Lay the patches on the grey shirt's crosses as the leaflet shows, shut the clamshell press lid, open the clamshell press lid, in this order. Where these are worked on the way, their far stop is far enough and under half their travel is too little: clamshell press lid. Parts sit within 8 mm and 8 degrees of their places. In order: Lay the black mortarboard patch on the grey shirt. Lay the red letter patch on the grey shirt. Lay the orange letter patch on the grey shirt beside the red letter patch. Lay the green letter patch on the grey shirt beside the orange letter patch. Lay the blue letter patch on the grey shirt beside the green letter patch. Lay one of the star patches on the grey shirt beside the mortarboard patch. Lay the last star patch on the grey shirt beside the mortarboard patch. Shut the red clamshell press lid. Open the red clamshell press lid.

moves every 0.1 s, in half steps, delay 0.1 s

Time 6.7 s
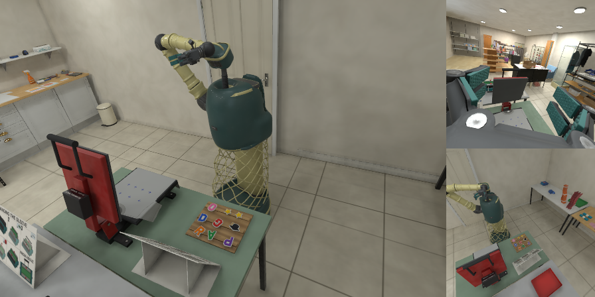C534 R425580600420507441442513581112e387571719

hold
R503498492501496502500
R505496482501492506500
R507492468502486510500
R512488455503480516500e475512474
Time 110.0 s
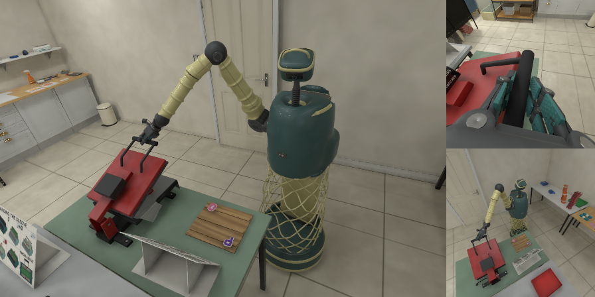C534 R357693582429567520546524585030e484570576

R516600541508500494500
R514598535508500494500
R511590528509500496500
R509578520509500496500
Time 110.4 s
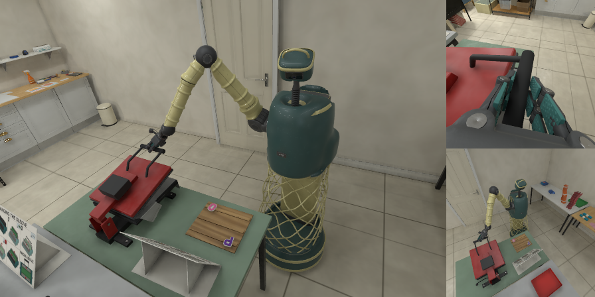C534 R361714590431569523547518587030e470577589

R505560515
R504544509503500497500
R501530506504500498500
R500520504
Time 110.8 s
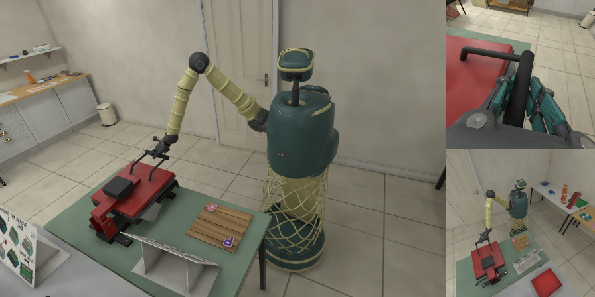C534 R363729594433569526547513587030e460584593

R499512503
R499510503502500499500
R499512503
R499512503503500501500
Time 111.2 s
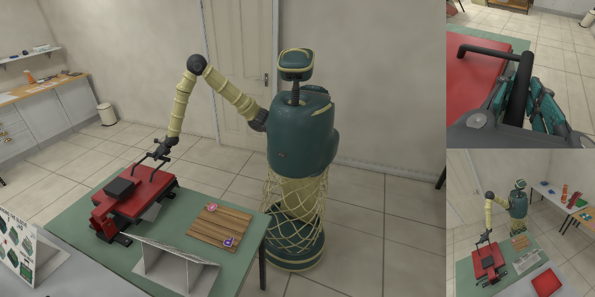C534 R363733595433570527547512587030e457586594

R499510503503500501500
R499510503
R499512503
R499512503501500497500
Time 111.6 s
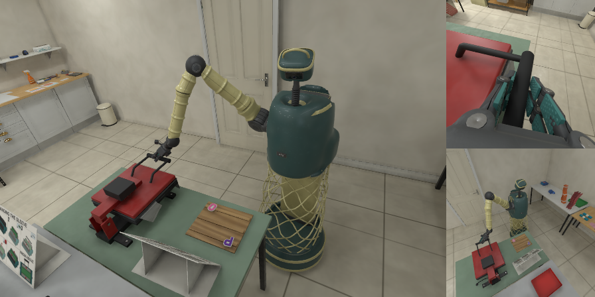C534 R363735595433569527547512587030e455588594

hold
hold
R497496499
R497482497497500499500
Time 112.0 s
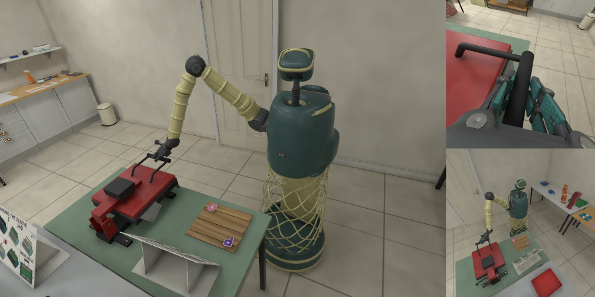C534 R363735595433568528547511587030e455588594

R494456492496500502500
R492428488
R491406480496500506500
R489398472495500509500e563454485
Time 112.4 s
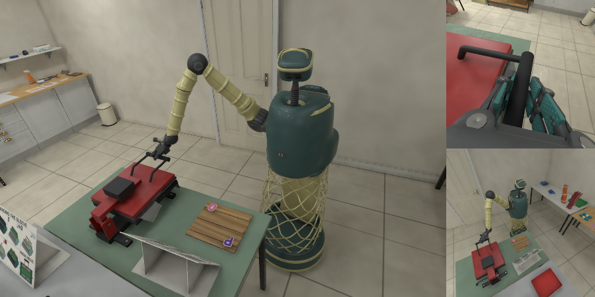C534 R362729594434571526547513587030e461583591

R485390467493500510500e567456474
R483390462493498508500
R480392456492498506500
R479396453491500509500e568478427
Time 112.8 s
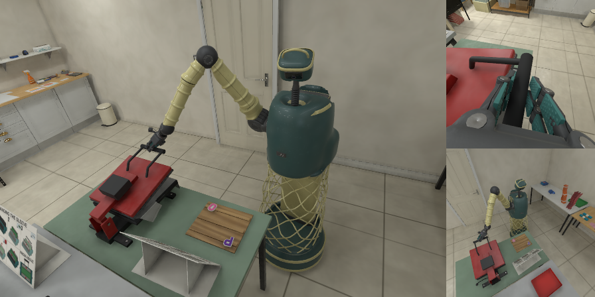C534 R360708589432569523547518586030e475574582

R476400447491498509500e554480464
R476408447490498507500e534474537
R472410443487498506500e519470590
R470410439487496506500e510480585
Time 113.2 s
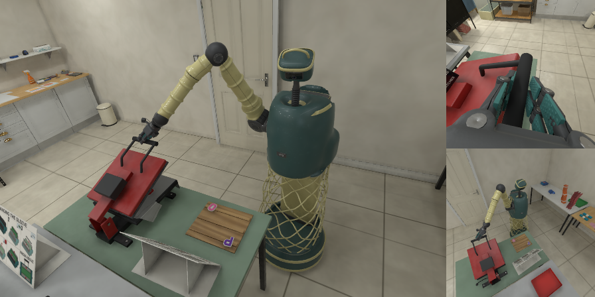C534 R355687580429567520547525585030e487569575

R466410430488496508500e505490564
R464412426488498508500e498496545
R463418422488498508500e492502530
R462424421488496508500
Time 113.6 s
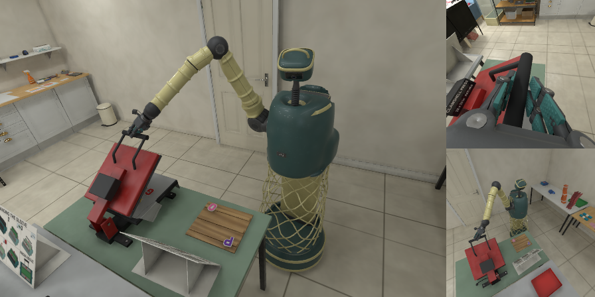C534 R348668568427566515546532583030e488566591

R462428421490498507500
R459430415490498507500
R459434413489498505500
R458438412489498505500
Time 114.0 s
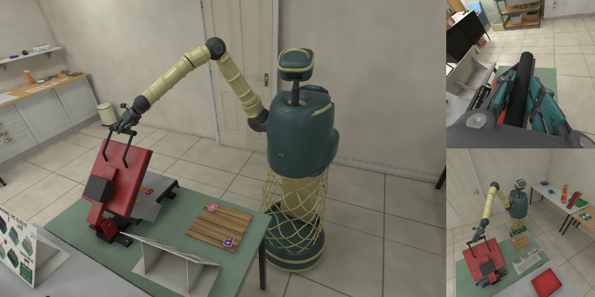C534 R339652552424564511544540580030e484568593

R455444411488496508500
R455448406490498507500e463524471
R454452404490498507500
R454458402489498505500
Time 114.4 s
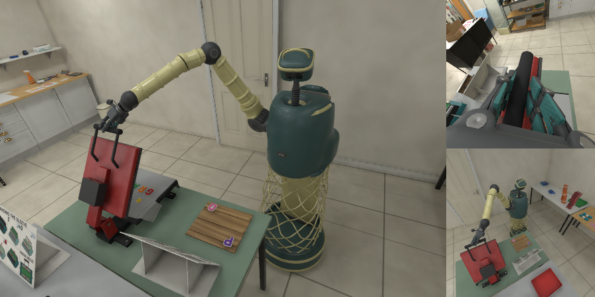C534 R330639535422562507543546578030e476573588

R453462401489498505500
R452466399488496508500
R453472401488496508500
R454478404490498507500
